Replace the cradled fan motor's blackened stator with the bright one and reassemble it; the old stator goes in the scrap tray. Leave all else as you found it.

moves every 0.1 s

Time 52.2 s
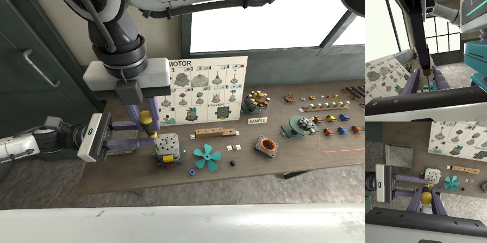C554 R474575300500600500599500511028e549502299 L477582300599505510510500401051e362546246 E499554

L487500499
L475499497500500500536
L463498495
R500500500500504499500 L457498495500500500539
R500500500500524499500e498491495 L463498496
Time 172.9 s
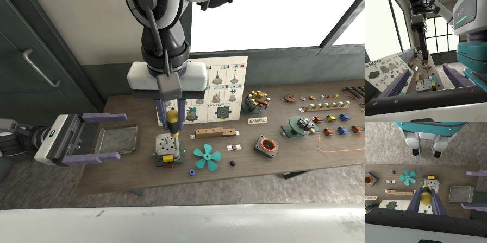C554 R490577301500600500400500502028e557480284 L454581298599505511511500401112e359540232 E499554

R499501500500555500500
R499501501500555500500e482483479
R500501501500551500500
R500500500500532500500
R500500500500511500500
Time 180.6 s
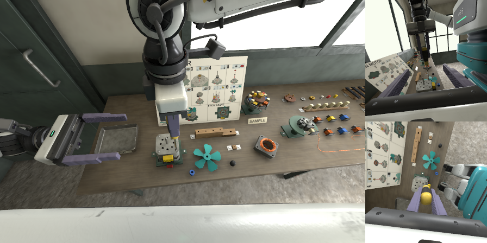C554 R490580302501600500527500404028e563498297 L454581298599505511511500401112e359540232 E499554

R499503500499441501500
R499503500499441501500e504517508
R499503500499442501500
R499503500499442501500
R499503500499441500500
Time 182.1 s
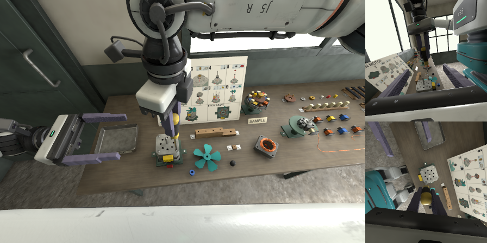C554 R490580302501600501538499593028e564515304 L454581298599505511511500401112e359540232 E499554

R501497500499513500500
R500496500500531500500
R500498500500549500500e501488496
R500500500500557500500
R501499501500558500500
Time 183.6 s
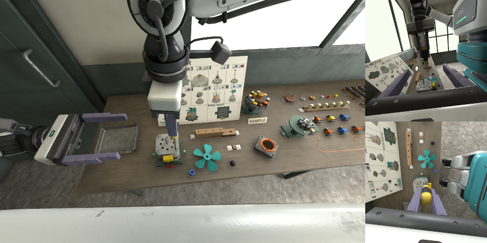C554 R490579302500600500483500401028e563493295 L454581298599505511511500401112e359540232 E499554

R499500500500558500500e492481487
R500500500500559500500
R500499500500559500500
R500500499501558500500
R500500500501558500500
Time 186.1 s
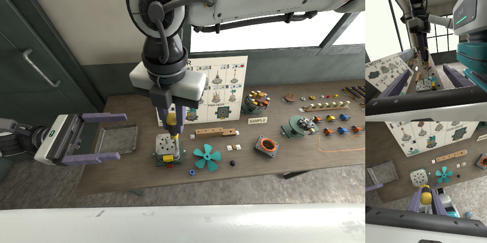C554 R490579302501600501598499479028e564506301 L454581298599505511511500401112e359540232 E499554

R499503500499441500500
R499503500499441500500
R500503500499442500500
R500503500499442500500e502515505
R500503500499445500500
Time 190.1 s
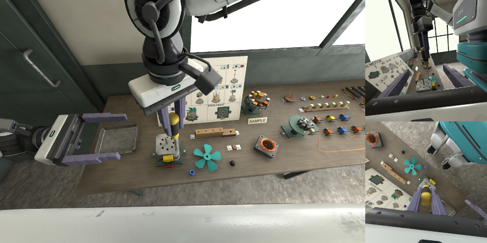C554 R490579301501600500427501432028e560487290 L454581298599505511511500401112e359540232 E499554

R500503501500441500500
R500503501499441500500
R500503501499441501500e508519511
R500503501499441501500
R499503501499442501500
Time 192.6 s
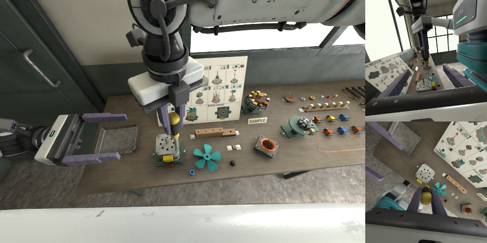C554 R490579302500600500587500548028e565510302 L454581298599505511511500401112e359540232 E499554

R500499500500558500500
R501500500500559500500e500485494
R501500500500559500500
R500499500500559501500
R500500500500559501500e499484492
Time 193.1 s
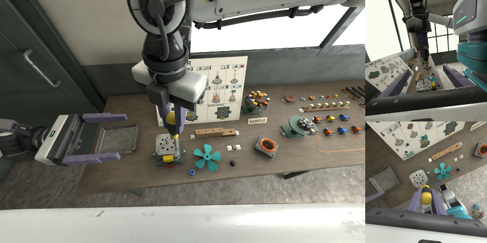C554 R490579302501600500588499452028e564503299 L454581298599505511511500401112e359540232 E499554

R501500500500558500500
R500499499500558500500
R500499499501559500500e495482489
R500500499501559500500
R500500499500558500500e494481488
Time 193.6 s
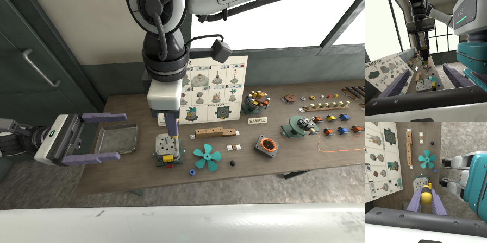C554 R490578301500600501483501401028e563492294 L454581298599505511511500401112e359540232 E499554

R500500500500558500500
R499500501500559500500
R499500500500559500500
R499499499501558500500e489480482
R500499499501558500500
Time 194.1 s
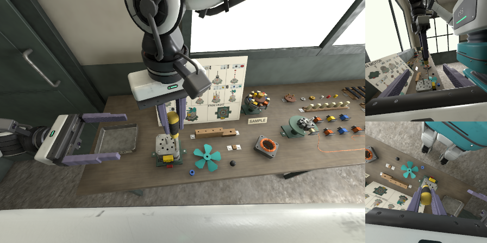C554 R490578301500600500404500472028e558483286 L454581298599505511511500401112e359540232 E499554

R500500500500557500500
R500503501500547500500
R500505501500529500500
R500504500500493500500e499501502
R500503499500460500500
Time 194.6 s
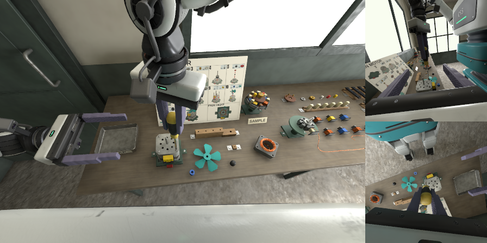C554 R490579302501600500405501531028e553478281 L454581298599505511511500401112e359540233 E499554

R500503500500445500500
R501503500500441500500
R501503501499441501500
R501503501499441501500e512519516
R500503501499441501500
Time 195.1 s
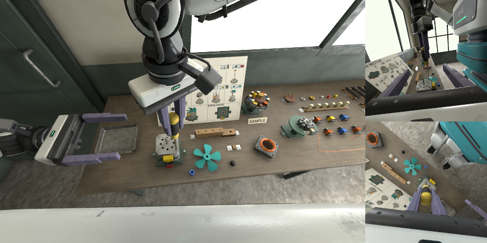C554 R490579301501600500420501440028e559487290 L454581298599505511511500401112e359540233 E499554

R500503500500442500500
R500503501500442501500
R500503501499441501500
R500503501499441501500e506518510
R499503501499441500500
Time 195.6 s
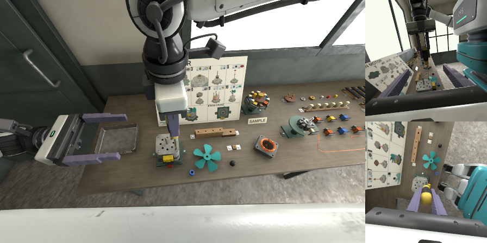C554 R490579302501600500527500404028e563497296 L454581298599505511511500401112e359540232 E499554

R499503500499442500500
R500503500499442501500
R500503500499441501500e505517508
R499503500499441501500
R499503500499441500500
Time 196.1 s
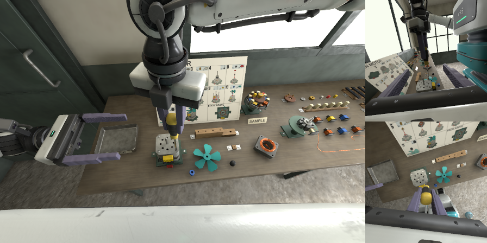C554 R490579302501600501598500479028e564505301 L454581298599505511511500401112e359540233 E499554

R499503500499442500500e501516506
R500503500499442500500
R500503500499441500500
R500503500499441500500e501513504
R500503500499446500500
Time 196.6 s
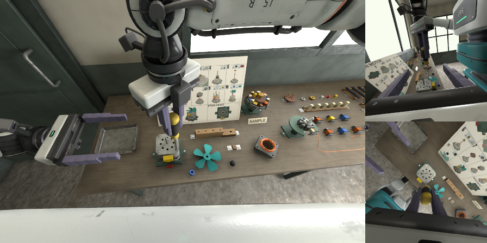C554 R490579302501600501571499570028e564512303 L454581298599505511511500401112e359540232 E499554

R500503500499466500500
R500503500500487500500
hold
hold
R500500500499504500500
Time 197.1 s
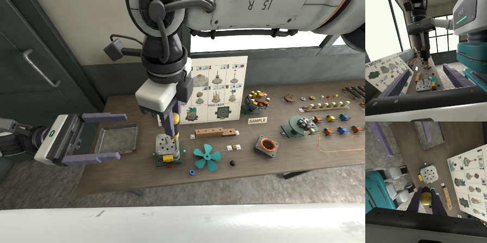C554 R490579302501600501538499593028e564514304 L454581298599505511511500401112e359540232 E499554

R500497500499512500500
R500496500500531501500
R501498500500549501500
R501499501500557500500e501485495
R500500500500558500500
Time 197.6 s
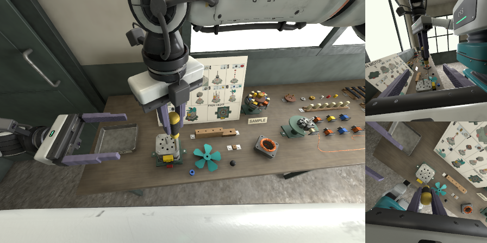C554 R490578302500600500588500548028e565509302 L454581298599505511511500401112e359540232 E499554

R500500500500558500500
R501500500500559500500
R501499500500559500500e499483493
R500499500500558500500
R500499500501558500500
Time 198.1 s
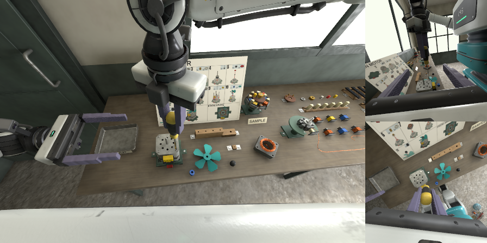C554 R490578302501600500582499443028e564502299 L454581298599505511511500401112e359540233 E499554

R500500500501559500500e498483491
R500500499500559501500
R500500499500559501500
R500500500500559500500e495481488
R500500499500558500500
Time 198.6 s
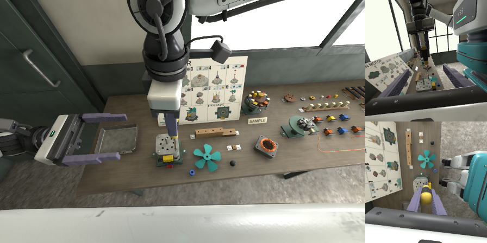C554 R490578301500600500483500401028e562492294 L454581298599505511511500401112e359540232 E499554

R500499499501558500500
R500499500500559500500
R499500500500559500500e490481484
R499500500500558500500
R500499500501558500500
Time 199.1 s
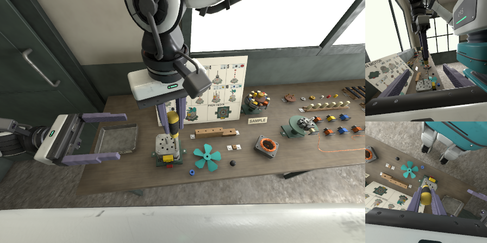C554 R490578301500600500404500472028e557482286 L454581298599505511511500401112e359540232 E499554

R500500500500557500500
R500503500500546500500
R499505500500529500500
R500504500500494500500e498500501
R500503500500460500500
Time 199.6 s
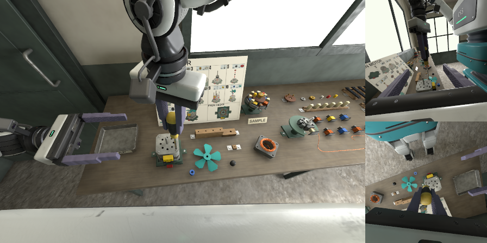C554 R490579301501600500405501531028e553477281 L454581298599505511511500401112e359540233 E499554

R500503500500444500500
R501503500500441500500
R501503501499441501500
R501503501499442501500
R500503501499442501500e510519514
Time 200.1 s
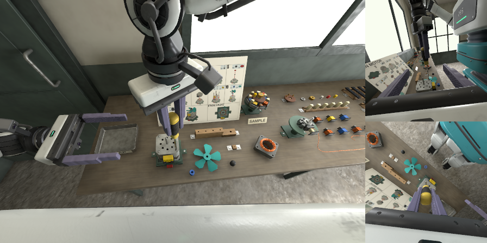C554 R490579301501600500427501432028e560487290 L454581298599505511511500401112e359540233 E499554

R500503501500441500500
R500503500500441500500
R500503501499441501500
R500503501499441501500e507519512
R500503501499442501500
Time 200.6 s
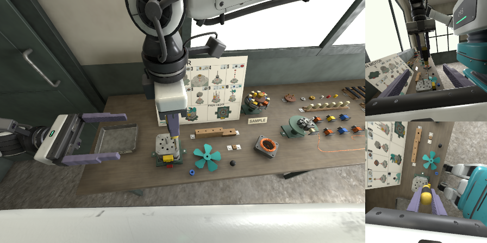C554 R490579302501600500516500401028e563496296 L454581298599505511511500401112e359539232 E499554

R499503501499442500500
R499503501499441500500
R500503500499441501500e504516507
R500503500499442501500
R499503500499442501500
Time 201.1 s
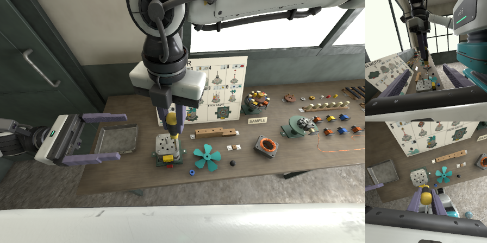C554 R490579302501600501595499469028e564505300 L454581298599505511511500401112e359540233 E499554

R499503500499441500500
R499503500499441500500e502516506
R500503500499441500500
R500503500499442500500e502513504
R500503500499446500500
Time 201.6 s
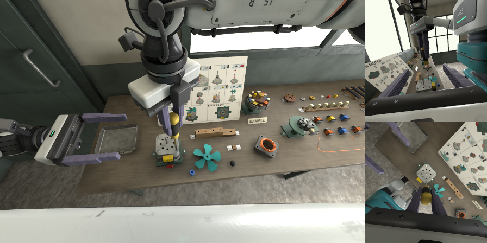C554 R490579302501600501571499570028e564512303 L454581298599505511511500401112e359540232 E499554

R500503500499466500500
R500503500499487500500
hold
hold
R501500500500504501500
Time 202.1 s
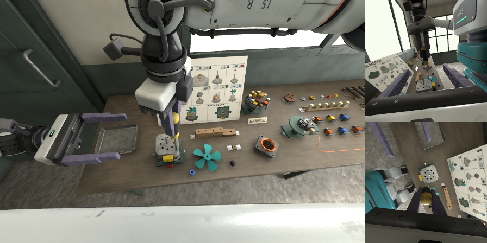C554 R490579302501600500538499593028e564513304 L454581298599505511511500401112e359540232 E499554

R501497500500512501500
R500496500500531500500
R500498500500549500500e499487496
R500500501500557500500
R501499501500558501500
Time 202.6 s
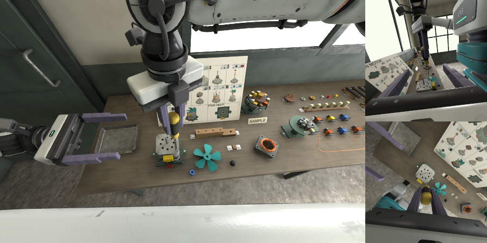C554 R490578302501600500588499548028e565509302 L454581298599505511511500401112e359540232 E499554

R501499500500558501500e501486494
R500500500500559500500
R500500499500559500500
R500500500500558500500e499484493
R501500500500558500500
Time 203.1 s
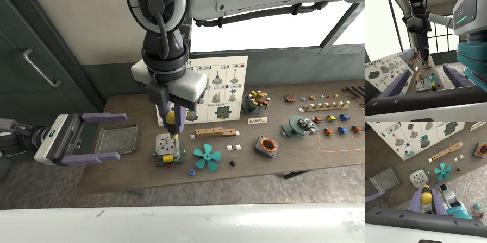C554 R490578302500600500588500452028e564501299 L454581298599505511511500401112e359540232 E499554

R500499500500559500500
R500499500501559500500e497482490
R500500500501559500500
R500500499500559501500
R500500499500558501500e495481487
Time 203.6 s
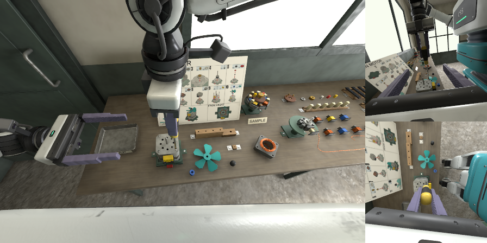C554 R490578302500600500483500401028e562492294 L454581298599505511511500401112e359540232 E499554

R500499499500558500500
R499499499500559500500
R499500500501559500500
R500500500501558500500e488480483
R500499500500558500500
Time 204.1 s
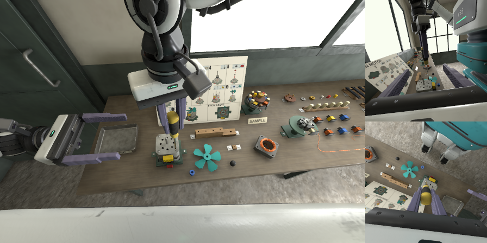C554 R490578301500600500404500472028e557482285 L454581298599505511511500401112e359540232 E499554

R500500500500556500500
R500503500500546500500
R500505500500530500500
R500504500500494500500
R500503500500459500500e508511512
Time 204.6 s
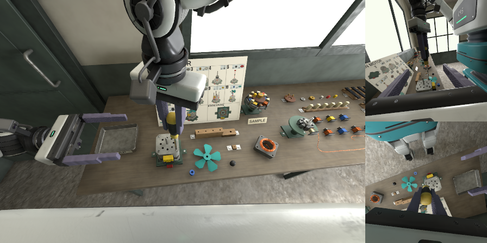C554 R490579301500600500407500537028e553477281 L454581298599505511511500401112e359540233 E499554

R500503500500444500500
R501503500500442500500
R501503501499442501500
R501503501499441500500
R500503501499441500500e510519515
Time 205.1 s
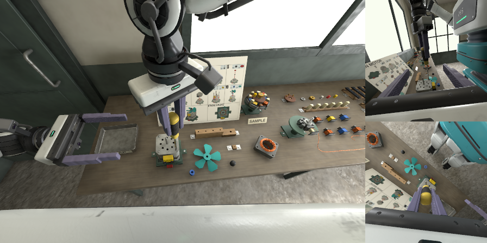C554 R490579301501600500427501432028e559487290 L454581298599505511511500401112e359540232 E499554

R500503501499441501500
R500503501499442501500
R500503501499442501500
R500503501499441501500e506518511
R500503501499441501500
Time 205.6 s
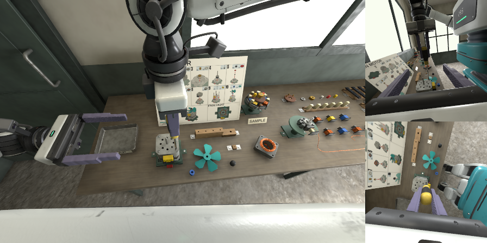C554 R490579302501600500527500404028e563496296 L454581298599505511511500401112e359540232 E499554

R499503500500441500500
R499503500500442500500
R499503501499442501500e504518508
R500503501499441501500
R500503500499441501500
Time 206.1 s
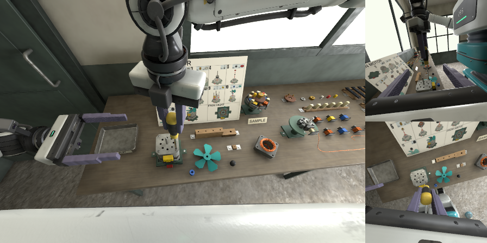C554 R490579302501600501598499479028e564504300 L454581298599505511511500401112e359540232 E499554

R499503500499442500500e502517507
R499503500499442500500
R499503500499441500500e501514505
R500503500499441500500
R500503500499446500500
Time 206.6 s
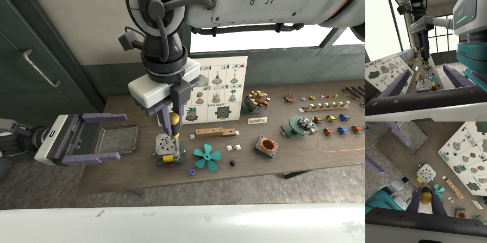C554 R490579302501600501571499570028e564512303 L454581298599505511511500401112e359540232 E499554

R500503500499466500500
R500503500500487500500
hold
hold
R503491500
